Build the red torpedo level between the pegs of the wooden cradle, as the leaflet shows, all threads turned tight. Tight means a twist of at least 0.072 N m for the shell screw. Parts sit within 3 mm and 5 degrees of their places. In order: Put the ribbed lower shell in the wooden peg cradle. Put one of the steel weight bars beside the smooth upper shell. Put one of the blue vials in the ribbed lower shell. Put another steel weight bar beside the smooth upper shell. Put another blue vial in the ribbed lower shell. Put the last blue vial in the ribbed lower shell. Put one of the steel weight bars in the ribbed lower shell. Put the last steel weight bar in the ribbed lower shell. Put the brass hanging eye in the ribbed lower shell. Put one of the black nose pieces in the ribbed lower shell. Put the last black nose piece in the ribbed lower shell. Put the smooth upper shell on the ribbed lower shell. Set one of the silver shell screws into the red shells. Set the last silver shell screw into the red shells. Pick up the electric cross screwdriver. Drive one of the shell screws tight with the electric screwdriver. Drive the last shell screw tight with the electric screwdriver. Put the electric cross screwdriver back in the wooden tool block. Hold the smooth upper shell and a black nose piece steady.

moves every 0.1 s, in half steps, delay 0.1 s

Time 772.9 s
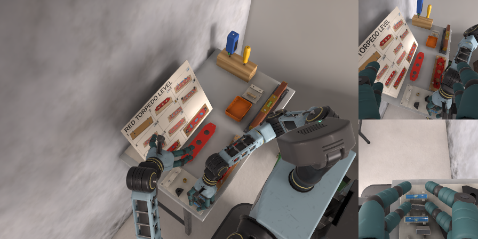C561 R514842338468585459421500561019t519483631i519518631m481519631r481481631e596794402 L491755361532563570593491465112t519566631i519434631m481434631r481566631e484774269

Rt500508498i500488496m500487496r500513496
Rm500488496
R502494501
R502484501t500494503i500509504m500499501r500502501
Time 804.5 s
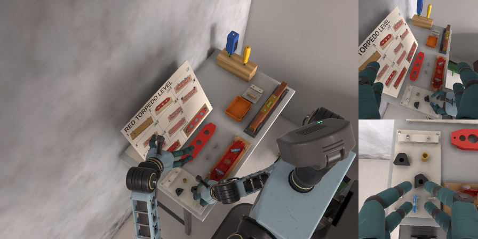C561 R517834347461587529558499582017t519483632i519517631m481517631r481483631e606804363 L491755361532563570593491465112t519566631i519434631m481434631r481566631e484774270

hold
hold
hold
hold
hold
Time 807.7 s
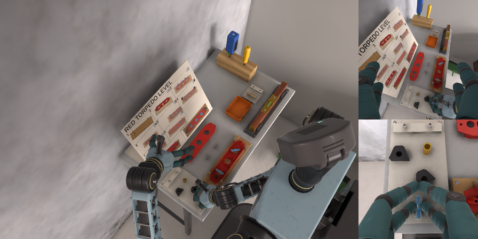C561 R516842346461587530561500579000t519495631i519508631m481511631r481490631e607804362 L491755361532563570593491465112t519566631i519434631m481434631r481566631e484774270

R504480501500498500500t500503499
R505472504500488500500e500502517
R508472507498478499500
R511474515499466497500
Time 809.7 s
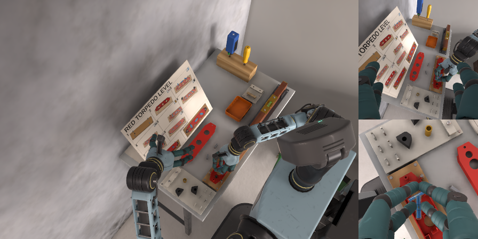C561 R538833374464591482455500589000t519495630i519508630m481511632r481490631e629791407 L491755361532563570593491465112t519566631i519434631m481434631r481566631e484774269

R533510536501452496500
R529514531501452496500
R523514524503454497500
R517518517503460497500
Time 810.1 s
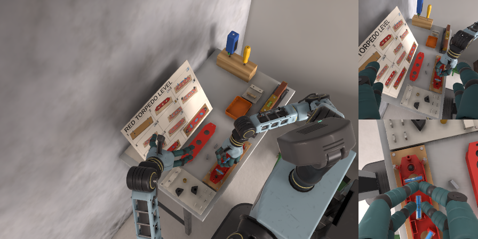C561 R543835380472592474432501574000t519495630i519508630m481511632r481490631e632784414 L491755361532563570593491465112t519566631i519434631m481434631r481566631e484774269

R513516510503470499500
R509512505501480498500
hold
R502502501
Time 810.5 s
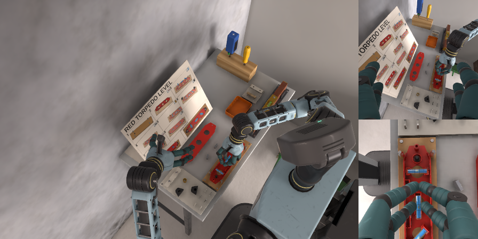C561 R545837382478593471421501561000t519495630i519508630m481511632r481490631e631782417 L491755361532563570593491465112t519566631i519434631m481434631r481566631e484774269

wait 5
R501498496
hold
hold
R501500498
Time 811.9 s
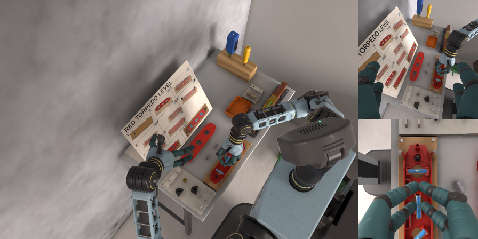C561 R545838382478593471421501561000t519495630i519508630m481511632r481490631e631783417 L491755361532563570593491465112t519566631i519434631m481434631r481566631e484774269

R503510499493502506500
R504504500490500509500
R504502501488500508500e516484508
R504502501487500510500
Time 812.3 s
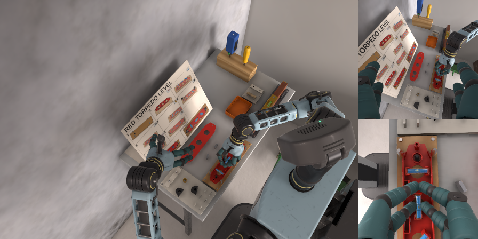C561 R545840382475591468421500562000t519495630i519508630m481511632r481490631e633782416 L491755361532563570593491465112t519566631i519434631m481434631r481566631e484774269

R503504503487500510500
hold
hold
hold
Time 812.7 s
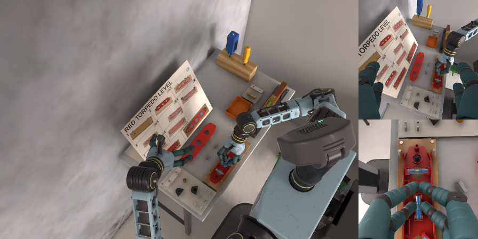C561 R545841382470588462421500562000t519495630i519508630m481511632r481490632e636780417 L492755361532563570593491465112t519566631i519434631m481434631r481566631e484774269

hold
R503498499i500497499
Rt500499500i500499500m500496498r500504498
R503494499t500493501i500505501m500501499r500499499
R500488500t500490501i500508501m500504500r500495500
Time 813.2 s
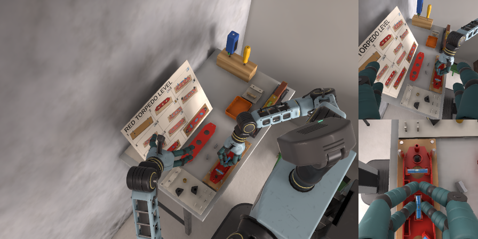C561 R545841382470587462421500562000t519494630i519508630m481511632r481490632e636779417 L491755361532563570593491465112t519566631i519434631m481434631r481566631e484774269

R499474504m500505500r500495500
R494460510m500504500r500495500
R478454534503500499500r500498500
R462458558503500497500
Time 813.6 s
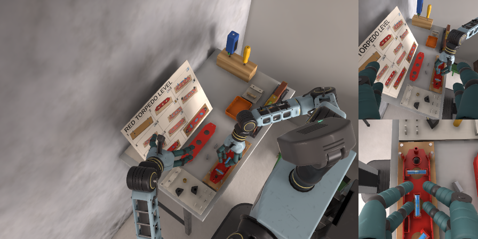C561 R545837383470587462421500562014t519485631i519515631m481515632r481485631e636778418 L492755361532563570593491465112t519566631i519434631m481434631r481566631e484774269

R450476579506500496500
R447496587506500496500
R455516571506500496500
R470528549
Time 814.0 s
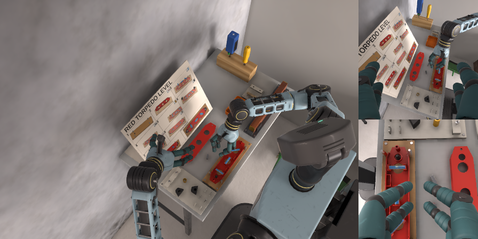C561 R538833394472589464421500562015t519484631i519516631m481516631r481484631e629779421 L491755361532563570593491465112t519566631i519434631m481434631r481566631e484774269

R486524525
R496514509503502499500
hold
hold
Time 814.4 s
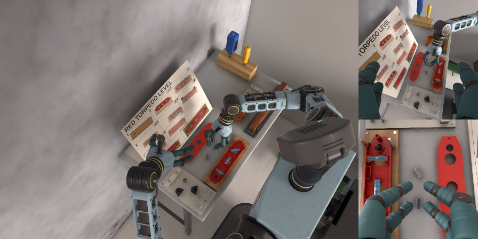C561 R534836401473590465421500562015t519484631i519516631m481516631r481484631e625780421 L491755361532563570593491465112t519566631i519434631m481434631r481566631e484774269

hold
R501512498502498501500m500499500
R501524496
R501532496
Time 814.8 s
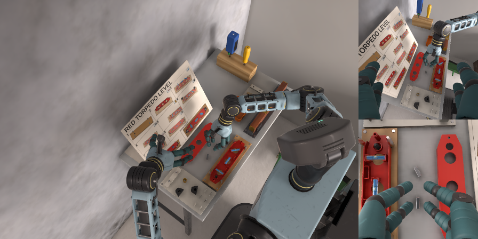C561 R534838401473590466421500562015t519484631i519516631m481516631r481484631e625780421 L491755361532563570593491465112t519566631i519434631m481434631r481566631e484774269

R501530496
R501524498
R503518499
R502512501
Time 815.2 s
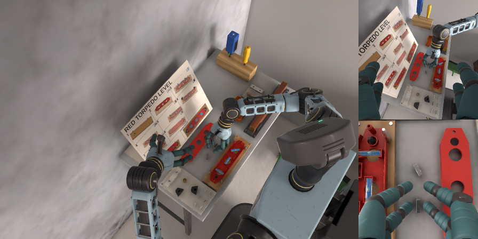C561 R533843401473590466421500561015t519484631i519516631m481515631r481484631e624782419 L492755361532563570593491465112t519566631i519434631m481434631r481566631e484774269

hold
hold
R501498498
hold
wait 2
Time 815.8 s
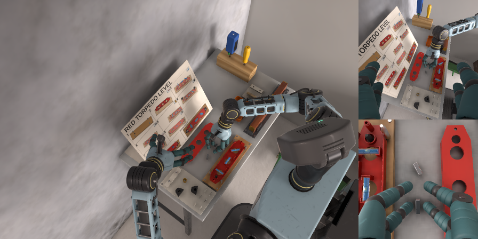C561 R534844401473590466421500561015t519484631i519516631m481515631r481484631e624782419 L492755361532563570593491465112t519566631i519434631m481434631r481566631e484774269

Rt500506500i500495500m500494500r500506500
R501500498499500502500
Ri500495500m500494500
Rt500506500i500494500m500494500r500506500
R503498499t500506500i500495500m500497500r500503500
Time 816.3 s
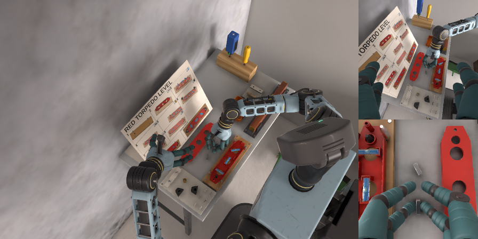C561 R533844401473590466421499561006t519490631i519512631m481511631r481489631e624782419 L491755361532563570593491465112t519566631i519434631m481434631r481566631e484774269

Ri500494500m500499500r500501500
Rt500501499i500498499m500495498r500505498
Rt500504498i500493497m500490496r500510496
R503490499t500502498i500496497m500492497r500508497
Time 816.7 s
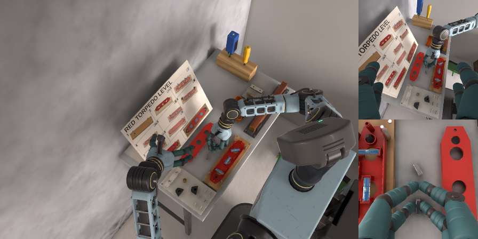C561 R534844401473590466421499561000t519494631i519508632m481510632r481490632e625782419 L491755361532563570593491465112t519566631i519434631m481434631r481566631e484774269

R503480497501500498500r500507497
R507462492500500494500
R517450483501500487500
R542446465502500479500
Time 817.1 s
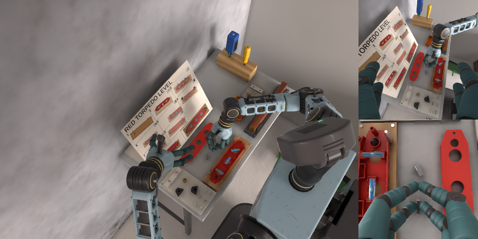C561 R534840400474590466421500561000t519494631i519507630m481509632r481490632e625782419 L492755361532563570593491465112t519566631i519434631m481434631r481566631e484774269

R564454446500500472500
R581474431502500468500
R583496429500500468500
R567516443501500470500
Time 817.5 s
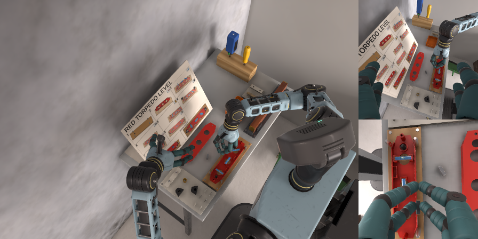C561 R545833392488594467422511562000t519494630i519507630m481509632r481490632e627779421 L492755361532563570593491465112t519566631i519434631m481434631r481566631e484774269

R546528460499500476500
R525524480499500485500
R513514490
hold
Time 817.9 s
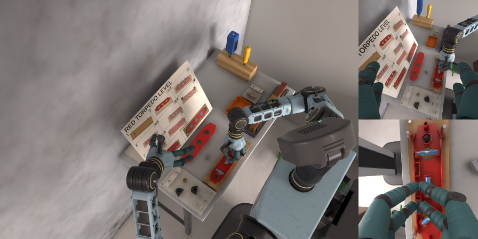C561 R552837386500595467424521562000t519494630i519507630m481509632r481490632e627780420 L491755361532563570593491465112t519566631i519434631m481434631r481566631e484774269

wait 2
R501498498
R501502498500502500500
R502510501503504499500
R504514501504504501500
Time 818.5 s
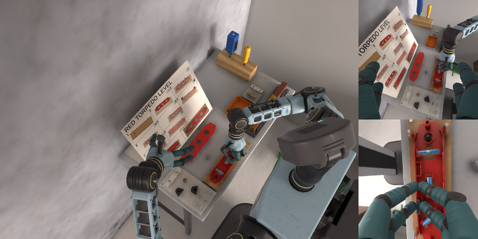C561 R552837385500594467425522562000t519494630i519507630m481509632r481490632e627781420 L492755361532563570593491465112t519566631i519434631m481434631r481566631e484774269

R503510499507502505500
R503506497509498510500
R504502495511496515500
R506500496514494518500
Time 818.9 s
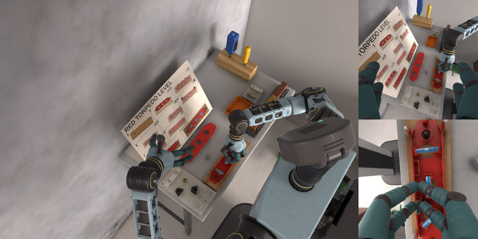C561 R553839385498595470425518564000t519494630i519507630m481509632r481490632e628781419 L491755361532563570593491465112t519566631i519434631m481434631r481566631e484774269

R508500495516494519500
R507500494514496518500
R505500493509498516500
R504500495501498515500
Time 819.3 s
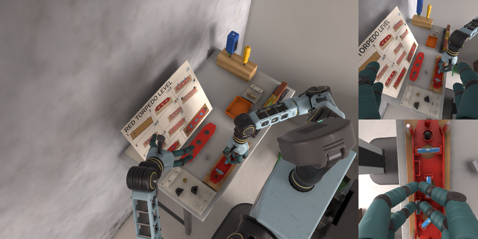C561 R553840385488597478422505562000t519494630i519507630m481509632r481490632e633779419 L492755361532563570593491465112t519566631i519434631m481434631r481566631e484774269

R503500497492500514500
R506500502486500514500
R505500504481500516500
R506500507482500514500
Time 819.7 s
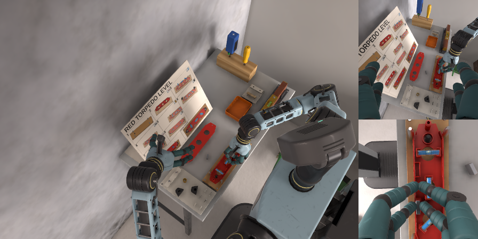C561 R553840384480595476421500562000t519494630i519507630m481509632r481490632e637776420 L491755361532563570593491465112t519566631i519434631m481434631r481566631e484774269

R504502506485500511500
R503502503491500507500
hold
hold
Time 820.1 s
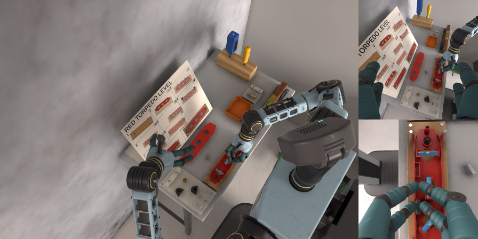C561 R554840385474591467421500562000t519494630i519507630m481509632r481490632e641772421 L492755361532563570593491465112t519566631i519434631m481434631r481566631e484774269

hold
R503498499m500493497
R503496499t500497500i500501500m500498498r500502498
R503494499t500489500i500509500m500507499r500493499
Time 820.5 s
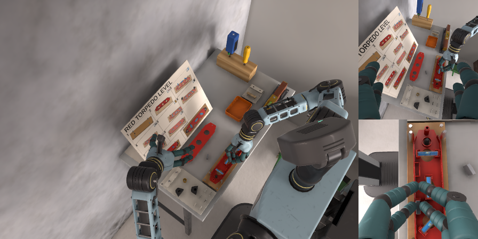C561 R554840385473590466421500562000t519494630i519507630m481509632r481490632e641772421 L492755361532563570593491465112t519566631i519434631m481434631r481566631e484774269

R501490498500502500500t500484501i500515501m500513500r500488500
R498480499500506500500t500486501i500514501m500514500r500487500
R494472500499512502500m500509500r500491500
R487470501499524502500t500497500r500496500
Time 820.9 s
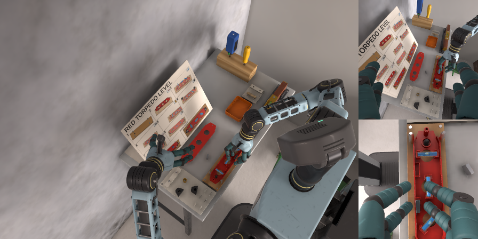C561 R554839385473590467422500563022t519480631i519519631m481519632r481481631e641771421 L492755361532563570593491465112t519566631i519434631m481434631r481566631e484774269

R477472504497536503500
R466476506497544503500
R457480507497546503500
R450484508499548504500
